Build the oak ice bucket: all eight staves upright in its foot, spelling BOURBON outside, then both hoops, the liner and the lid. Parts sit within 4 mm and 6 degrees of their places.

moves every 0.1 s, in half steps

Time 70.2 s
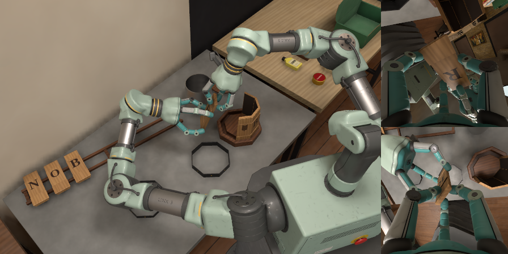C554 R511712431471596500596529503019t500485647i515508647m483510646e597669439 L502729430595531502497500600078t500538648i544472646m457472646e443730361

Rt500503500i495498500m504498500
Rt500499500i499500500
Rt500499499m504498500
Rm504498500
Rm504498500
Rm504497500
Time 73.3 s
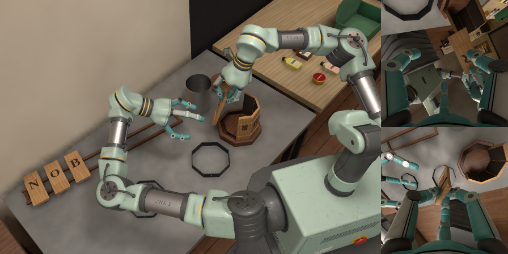C554 R521716441475597501595524478003t500486646i507505644m496505646e605671443 L491729423586551502497500600098t500556647i551470647m451471646e439721355

R542558634479608478500 L467524413497500610500i497502500
R539558637481610480500 L471528412497500610500m501501500
R537558638486612480500 L474528414497500607500
R536560634491610479500 L475526422497500599500
R535566613495600480500 L480520439498500579500
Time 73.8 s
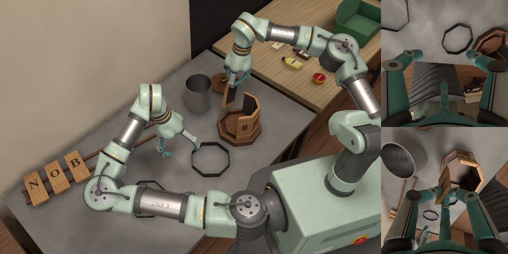C554 R529729470492600500551505414003t500486646i507505644m496505646e600677444 L482736406526597501497500600095t500555647i548472647m452472646e437706348

R532574580495584483500 L487514457499500557500
R523566536499554490500 L494508476499500531500
R514552503
R507528487501508499500
R506512489
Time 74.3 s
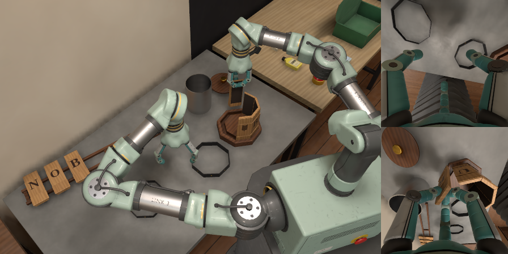C554 R533742479500600500515500401003t500486646i507505644m496505646e596685445 L479739400500600501497499600094t500555647i548472647m452472646e437702349

hold
hold
hold
hold
hold
R505502487503502500500
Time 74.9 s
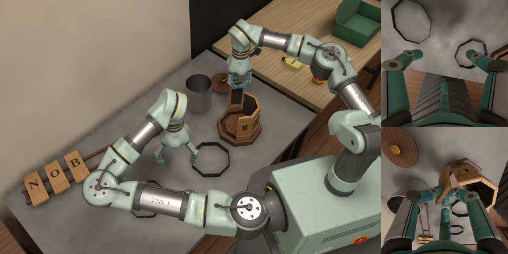C554 R534742479500600500515500401003t500486646i507505644m496505646e597685446 L479739400500600500497500600094t500555647i548472647m452472646e437702349

R505508479506502503500
R506510472506502503500
R506510472504502504500
R506508475m518486485
R505506479
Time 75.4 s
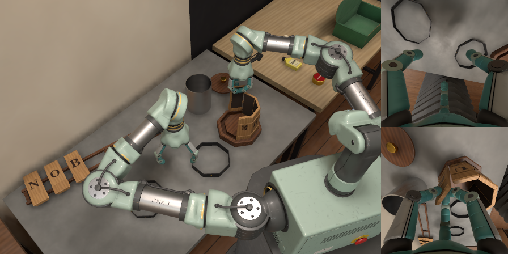C554 R534745474498600503513503401003t500486646i507505644m496505646e602686448 L479739400500600500497500600094t500555647i548472647m452472646e437702349

R505502485
hold
hold
R503498497
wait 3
R503498497
R502500496501500499500
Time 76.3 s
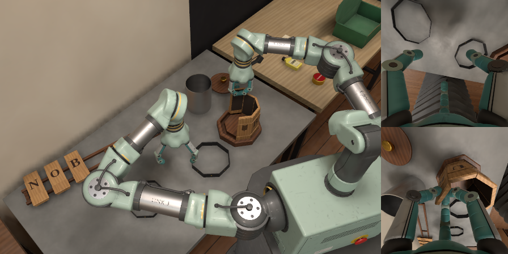C554 R534746472498600503513503401003t500486646i507505644m496505645e603686448 L479739400500600500497500600094t500555647i548472647m452472646e437702349

R502504496
R502508496
R503512497
R503512497
R504512499
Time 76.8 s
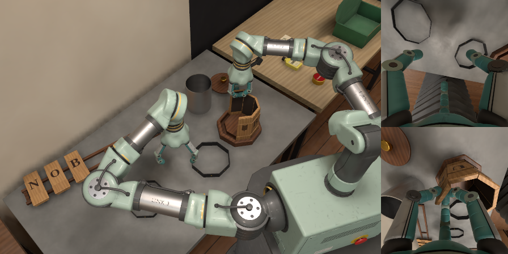C554 R534748472499600503513504401003t500486646i507505644m496505645e602688448 L479739400500600500497500600094t500555647i548472647m452472646e437702349

R504512499
R504512499
R503512497
R503510497
R503506497
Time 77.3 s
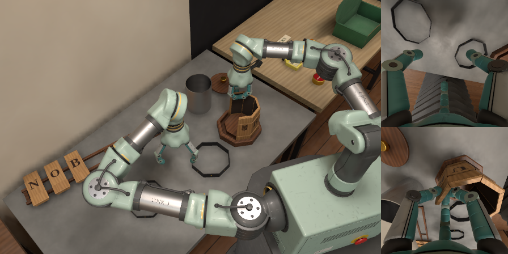C554 R534751472499600503513504401003t500486646i507505644m496505645e603689449 L479739400500600500497500600094t500555647i548472647m452472646e437702349

hold
Rm517486486
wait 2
Rt500512494i489493493m512490491
Rt500504498i497498498m504497497
Rt500499500i501500500m499500500
Rt500498500i502501500m498501500
Rt500497500i503501500m497501500
R503500497t500496500i504502500m495502500
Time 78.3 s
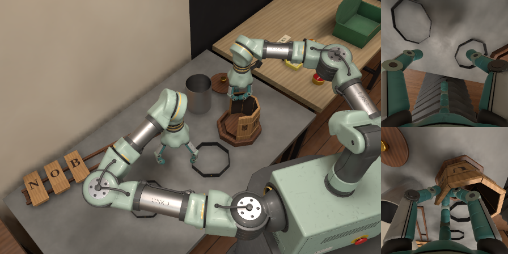C554 R534751472499600503513504401009t500482646i509506644m494506646e603690449 L479739400500600500497500600094t500555647i548472647m452472646e437702349

Rt500491500i508504501m486507500
Rt500494500i508504502m487506501
Rt500498500i507503502m491504501
Ri505502501m496501501
hold
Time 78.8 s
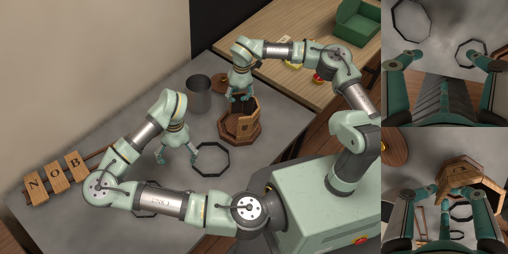C554 R534751472499600503513504401029t500476646i518511646m481512646e603690449 L479739400500600500497500600094t500555647i548472647m452472646e437702349

hold
R504494499
R503478497e494498497
R503456497
R503428497
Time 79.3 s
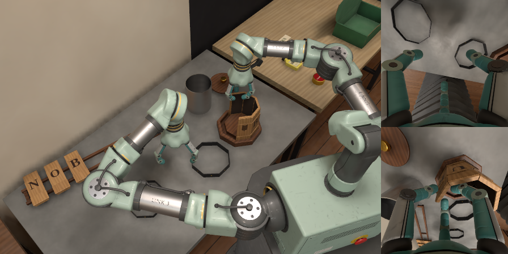C554 R534748472499600503513504401030t500477646i520511646m481512647e603689449 L479739400500600500497500600094t500555647i548472647m452472646e437702349

R501412499
R503418497
R503436497
R504462499
hold
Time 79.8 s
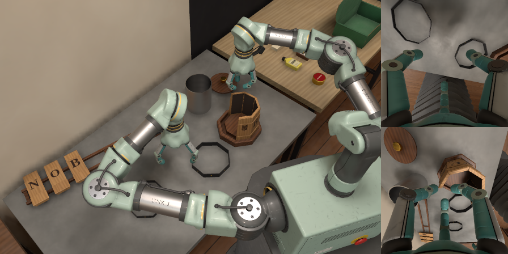C554 R534734472499600504513504401030t500477646i520511646m481512647e602680446 L479739400500600500497500600094t500555647i548472647m452472646e437702349

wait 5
R502498496
hold
hold
hold
hold
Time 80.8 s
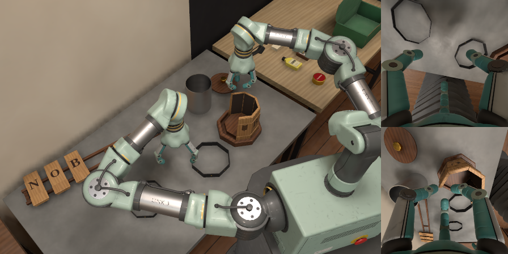C554 R534734472499600503513504401030t500477646i520511646m481512647e601680445 L479739400500600500497500600094t500555647i548472647m452472646e437702349

B498503495
B491510482
R503498497 B483520464
B475530448
B470538436
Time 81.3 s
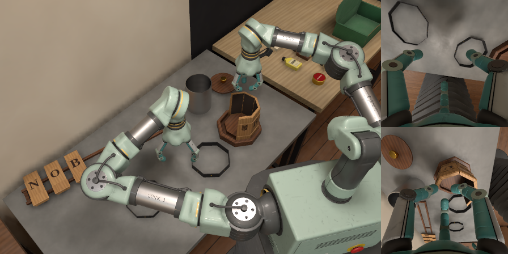C554 R541734469499600503505503400030t500477646i520511646m481512647e606679436 L481739402500600500506500600094t500555647i548472647m452472646e433702353

B467542430
B467542428
B469539433
B474533444
B481524459
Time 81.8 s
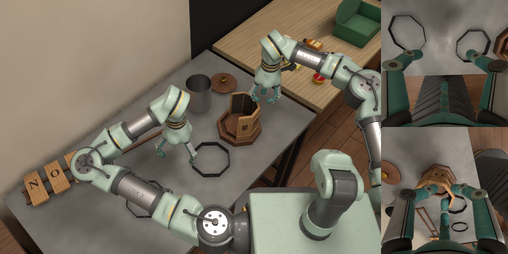C554 R556734454500600504482504402030t500477646i520511646m481512647e612680408 L481739403501600500528499596094t500555647i548472647m452472646e426702368

B489513477
hold
L507496499
hold
hold
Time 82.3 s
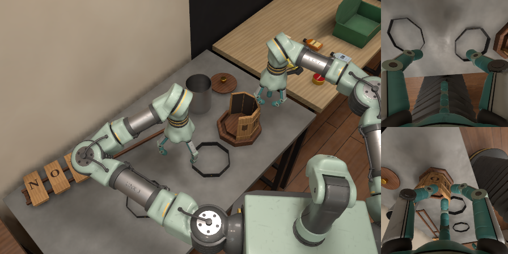C554 R559734452500600503478503403030t500477646i520511646m481512647e613680404 L483739404500600500532500595094t500555647i548472647m452472646e425702371

hold
hold
hold
hold
R504498499t500499500i501501500m498500500 L501498499500498500500m501501500
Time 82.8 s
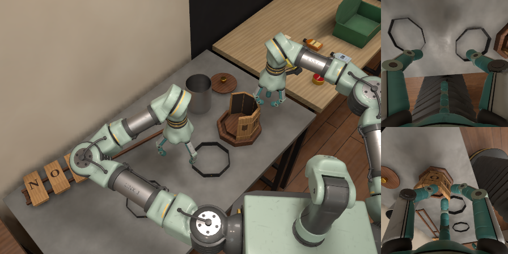C554 R558734452500600504478504403030t500477646i520511646m481512647e612680404 L482739403501600500532500595094t500555647i548472647m452472646e424702370

Rt500492500i508504500m492504500 L484502498500486500500t500496500i496502500m504502500
L462506500500470500500
L425514505500444500500m503502500
L398520509500422500500t500498500i496503500m505503500
Rt500499500 L372528511500404500500t500492499i488507499m512507499
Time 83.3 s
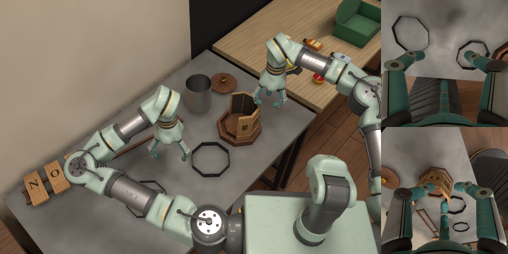C554 R558734452500600504478504403046t500469646i527515646m473515647e612680404 L472741405501600500506500600086t500552647i544474647m457475646e420704362

L360532512499394501500t500497500i496502500m504502500
L354532515499390501500t500501500i503498500m497498500
L353532513499388501500
L354532512499388501500
L354532512499388501500i502499500
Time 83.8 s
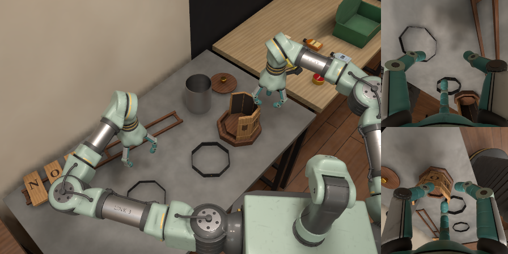C554 R558734452500600504478504403047t500469646i528515646m473516647e612680404 L442748408502600499433502574084t500550647i543475646m458475646e414707345

L353532513499390501500
L353532513499390501500
L353532513499390501500
L354532512498390504500
L358532513498392504500
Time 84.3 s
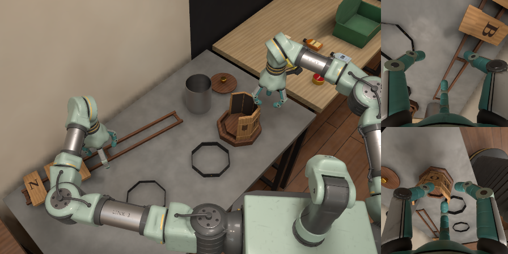C554 R558734452500600504478504403047t500469646i528515646m473516647e612680404 L410756411503600499400503502085t500551647i544475646m457475646e413707342

L367536513498398504500
L389548511499412501500
L414560508499432501500
L449562504500460503500
L479552504
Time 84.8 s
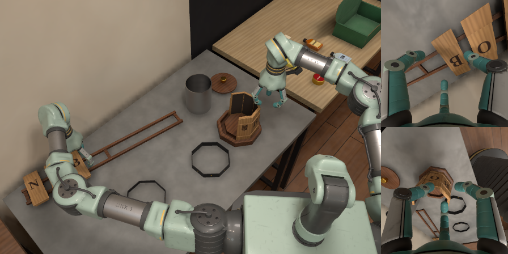C554 R558734452500600504478504403047t500469646i528515646m473516647e612680404 L387767413503600498416501445085t500551647i544475646m457475646e415711350

L497532500
L504514499501500501500
hold
hold
hold
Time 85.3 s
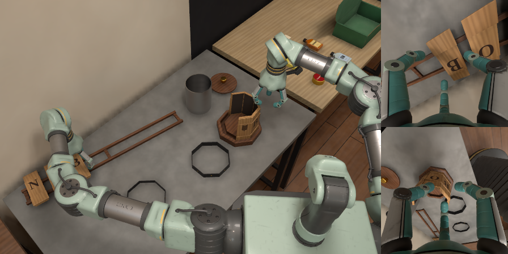C554 R558734452500600504478504403047t500469646i528515646m473516647e612680404 L386772413502600499417501444085t500551647i544475646m457475646e415712350

L503508497
L502518496
L502528496
L502530496
L502528496
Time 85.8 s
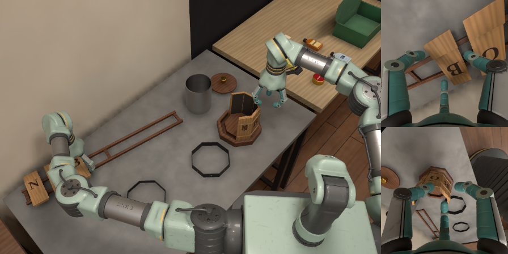C554 R558734452500600504478504403047t500469646i528515646m473516647e612680404 L386777413502600499417501444085t500551647i544475646m457475646e415713350

L503522497
L503512497
hold
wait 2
Lt500489500
Lt500487500
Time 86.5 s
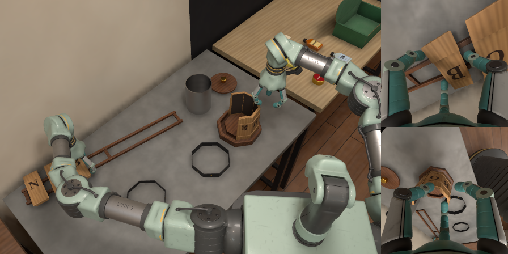C554 R558734452500600504478504403047t500469646i528515646m473516647e612680404 L386779413502600499417501444083t500549647i544475646m457475646e415714350

Lt500487500
Lt500488499
Lt500487499
Lt500487498m500502500
Lt500490498i499504500m500504500
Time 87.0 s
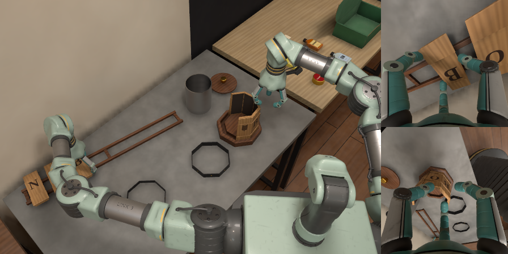C554 R558734452500600504478504403047t500469646i528515646m473516647e612680404 L386779413502600499417501444079t500537648i544471646m457471646e415714350

Li499506500
Lm500506500
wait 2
R503494494500496500500 L503478497
R505492490501494501500 L503456497501500499500
R506486486501488501500 L513428499500504497500
R509484483503484503500 L530412499502510493500
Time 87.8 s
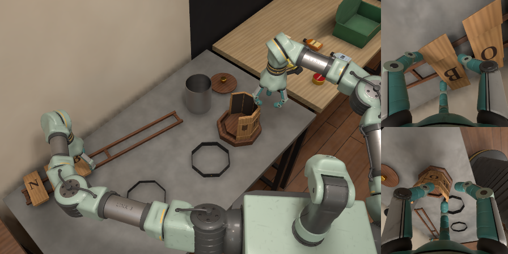C554 R558733451499600504482504402047t500469646i528515646m473516647e614679403 L387772413503600499417502445079t500538647i544471646m457471646e415713349

R512478481503478503500 L565412502502526487500
R512476478501474504500 L599424503502540479500
R513470473501470504500 L629442505504552472500
R514466471503466506500 L644454507504558469500
R515462466504462504500 L653460507504562466500
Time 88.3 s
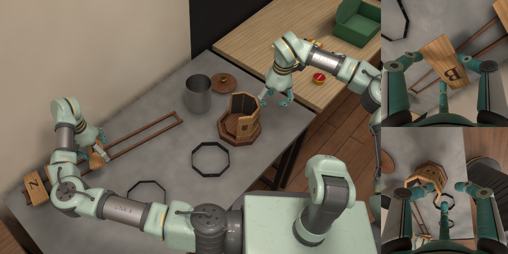C554 R561728446495600505502506400047t500469646i528515646m473516647e620676402 L409759415518598498405517473079t500538647i544471646m457471646e414709347

R518460464506458506500 L655462507505564465500
R518458461506454506500 L657462508505564465500e508500534
R518458461506454506500 L655464510507562463500e512500541
R518456461506454506500 L655462510511560465500
R518456461506454506500 L654464508514560462500
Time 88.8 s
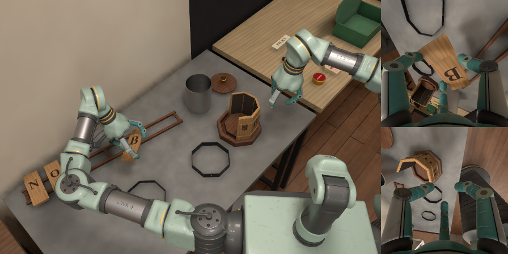C554 R564719439490599507534510407047t500469646i528515646m473516647e629671398 L442751417539591489410541518079t500538647i544471646m456471646e416709352

R518456461507454507500 L654462505519556462500
R518456461508454506500 L654464505522554460500
R518458461508454506500 L655462507527552458500
R518458461510454505500 L654464508528552457500
R519458462510454505500 L654464508528552457500
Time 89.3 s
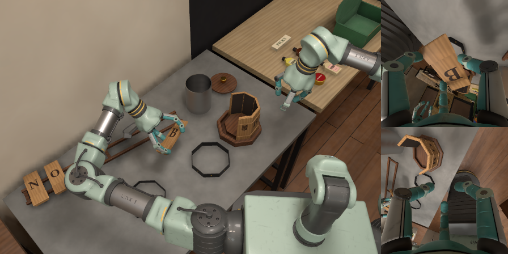C554 R567711431483598509563518424047t500469646i528515646m473516647e638667394 L475744418559579484440556557079t500538647i544471646m457471646e419713361

R519456462510454505500 L654464508528550457500
R519458462510456505500 L654464508529548458500
R517458462510458505500 L654464508534546457500
R516462465510460505500 L655464507537542457500
R515464466510462505500 L655464507539538454500
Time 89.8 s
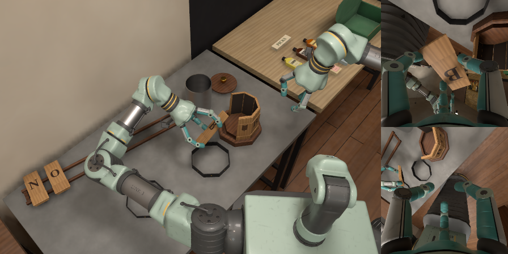C554 R570702424477597510582525449047t500469646i528515646m473516647e645664390 L508736420574564478482551584079t500538647i544471646m457471646e428720375

R514468471508468503500 L655464507541534453500
R512472475508472503500 L654464508542532452500
R510478479507478502500 L654464508544532453500
R509482483504480502500 L653464507544530453500
R506484486504486502500 L647466507542530454500
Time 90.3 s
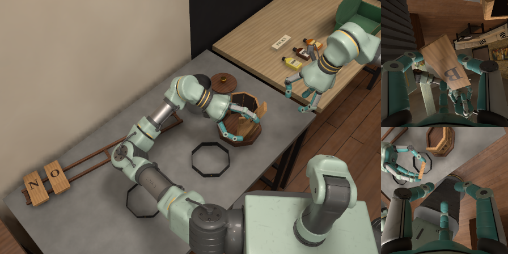C554 R572698420473596510590528466047t500469646i528515646m473516647e649662387 L540729422586544474517523596079t500538647i544471646m457471646e443730389

R505488490501490501500 L636468506538526459500
R503492492 L607476506531522465500
R503496494500498500500 L578482503522514477500
L542488501512508486500
L517492498506502494500
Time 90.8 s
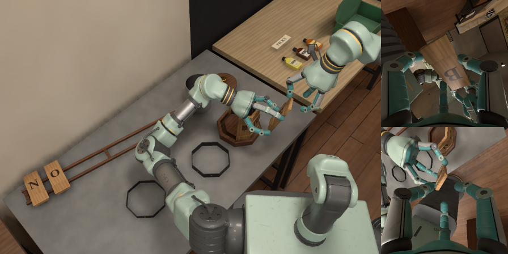C554 R573697419473596510591529469047t500469646i528515646m473516647e649662386 L559725423590531469532501595079t500538647i544471646m457471646e459737398

hold
L500498497
hold
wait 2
L500498497
R499498499
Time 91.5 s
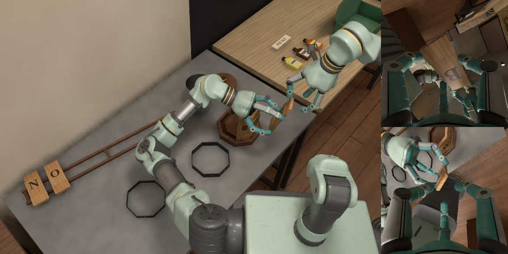C554 R572697419473596510591529469047t500469646i528515646m473516647e649662386 L559725423590531470532500595079t500538647i544471646m457471646e460737399

hold
hold
L500498497
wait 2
B501499504
B502498513
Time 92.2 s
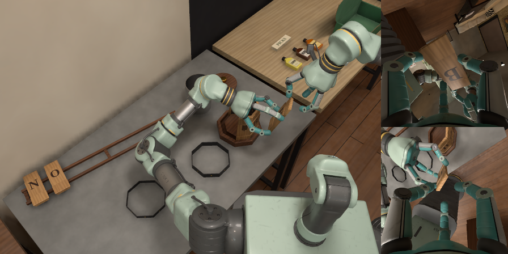C554 R572697420473596510591529470047t500469646i528515646m473516647e649662386 L558725423590531470531500595079t500538647i544471646m457471646e459738398

B505495528
R501498499 B508492544
B511490558
B512489568
B513487575
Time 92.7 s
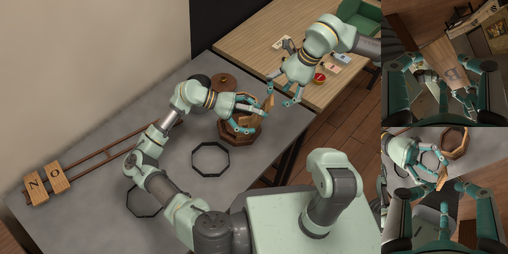C554 R557697425471596504595529487047t500469646i528515646m473516647e640662404 L543725427594531487514500599079t500538647i544471646m457471646e451738386

B514486579
B515487579
B515487576
B513488571
B511489562
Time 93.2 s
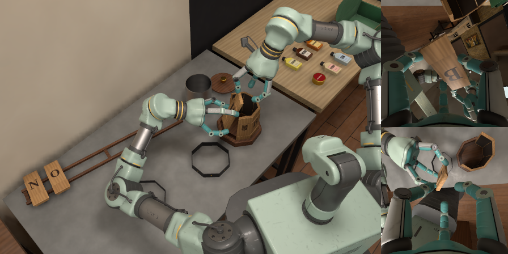C554 R533697429471596497595529512047t500469646i528515646m473516647e619662430 L519725426594531512488500599079t500538647i544471646m457471646e441738363

B509492549
B506494534
B503497519
hold
hold
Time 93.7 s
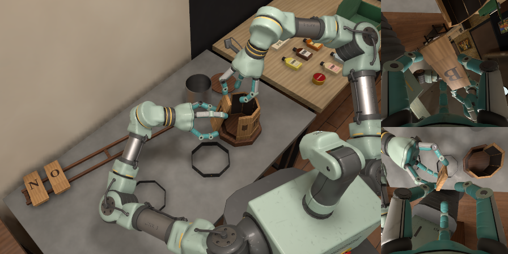C554 R525697428472596495594529520047t500469646i528515646m473516647e608662438 L512725424593531520479500598079t500538647i544471646m457471646e439738352

hold
hold
R500502500m501500500
R490520498500498500500t500505500i496498500m505498500
R479540498
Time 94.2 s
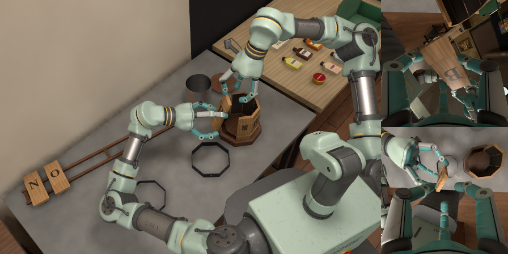C554 R525698428472596494594529520043t500471646i526515646m475515647e608662438 L512725424593531520479500598079t500538647i544471646m457471646e439738352

R475556496m504497500
R477556497t500505500i496498500m504497500
R487540495501498501500t500505500i496498500m504497500
Rm505497500
Rt500505500i496498500m505497500
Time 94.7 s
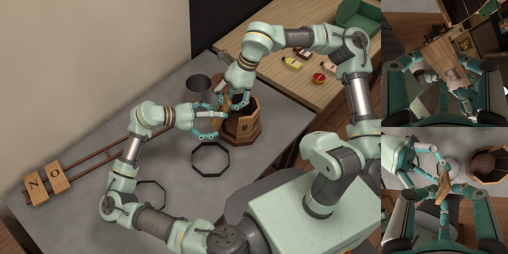C554 R521707427471596495593529521029t500478646i521512646m481511647e605668441 L512725425593531520479500598079t500538647i544471646m457471646e439738352

Rt500505500i496498500m505497500
Rt500505500i496498500m505497500
Rt500505500i496498500m505497500
Rt500505500i496498500m505497500
Rt500505500i496498500m505497499
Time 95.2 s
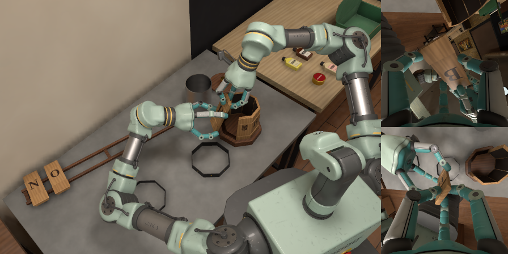C554 R521707427471596495593529521016t500485647i515509646m487508647e605668441 L512725424593531520479500598079t500538647i544471646m457471646e439738352

Rt500499500i496498500m501499499
Ri496498500
Rt500499499i496497500
Ri496497500
Ri496497500
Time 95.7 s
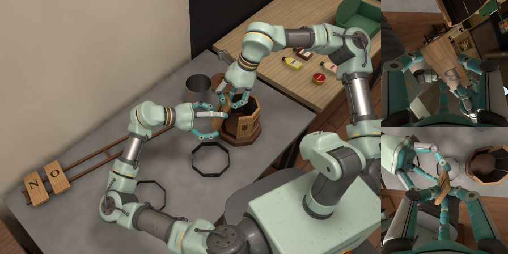C554 R521707427471596495593529521013t500483647i511507647m488507646e605668441 L512725424593531520479500598079t500538647i544471646m457471646e439738352

Ri495497500
Ri495496499
Ri494496499
Rt500504498i494496496m505497498
Rt500511495i487491491m513493493
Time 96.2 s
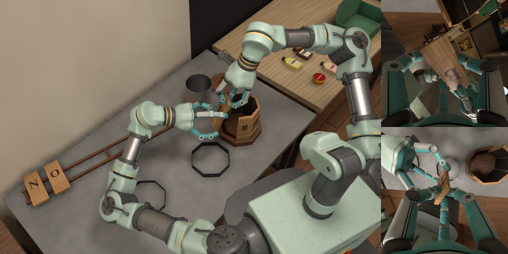C554 R521707427471596495593529521008t500484646i505505647m490506646e605668441 L512725424593531520479500598079t500537647i544471646m457471646e439738352

Rt500517491i481487484m519489487
Rt500517491i482487485m517490488
Rm517490488
Ri483488487
hold
Rm516490489
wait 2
L502498496t500496499i500503500m500503500
L503498494t500499500i500500501m500500501
L504498493t500501500i501499500m499499500
L504498493t500502500i503499500m497499500
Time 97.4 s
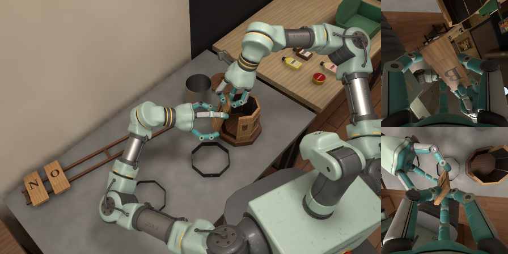C554 R521707427471596495593529521004t500485646i504505645m493505644e605668441 L512725424593531520479500598081t500539648i544470647m456471647e439738352

L503498492t500504500i504499500m496498500
R504496499 L499496493t500511499i509497500m493497500
R519498493 L483490491t500519499i509498500m493498500
R533500494499504499500 L462486486500500503500t500513499i505500500m497501500
R538518519496518493500 L430488478497500520500t500505500i500502500m501503500
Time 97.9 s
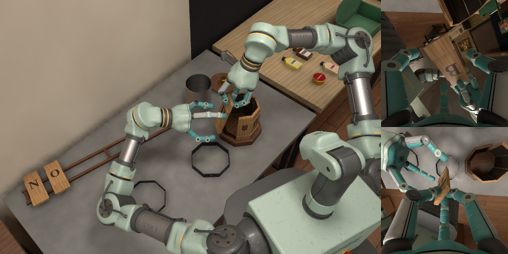C554 R524708427472596495594529520003t500485646i504505645m493505644e607668441 L508724422593531520479500598103t500557647i553468647m449469647e438737350

R527538554495536486500 L405496469492500541500t500499500i497503500m504504500
R505558592492552480500 L385512460485500569500i495504500
R486566616492560477500t500517491i484487487 L375528453481500593500
R473570625492564477500 L371538448476500608500
R470570628495566477500 L371542448476500614500
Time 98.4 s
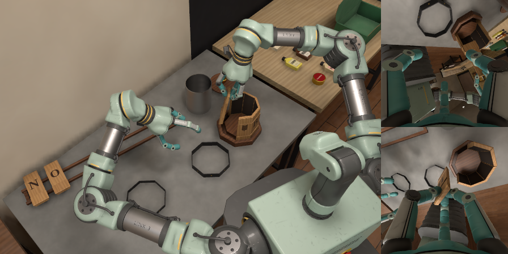C554 R523720448484599497597515482003t500485646i504505645m493505644e603672443 L483730414561578513479500598095t500555647i548472647m452472647e429714344

R471570627498566477500 L375542450476500611500
R474570624501564477500 L387540453477500604500
R486576604502556479500 L409532462482500583500
R497580578502546484500 L438522473486500560500
R510570540502530490500 L466512485492502535500
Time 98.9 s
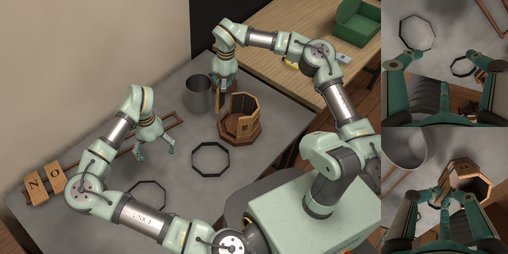C554 R519737470499600499583500444003t500485646i504505645m493505644e586679442 L460738405505600501479500598094t500555647i548472647m452472647e429694341

R517554509
R517528495
R512510492
hold
hold
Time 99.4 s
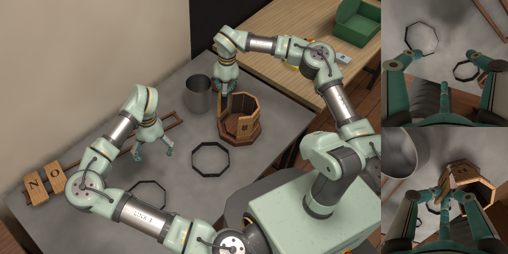C554 R521742470500600500580500440003t500485646i504505645m493505644e587683444 L459739405500600500480500598094t500555647i548472647m452472647e430692342

hold
R509504495503498503500i485487488
R516510488504496504500
R520512484506496506500
R522510482
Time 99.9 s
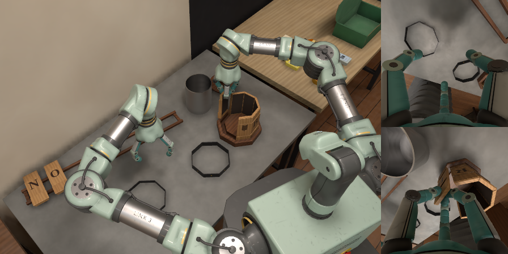C554 R523744469498600502581503442003t500485646i504504645m493505644e591684445 L459739405500600500480500598094t500555647i548472647m452472647e430692342

R519508485
R517506486
hold
R509500495
hold
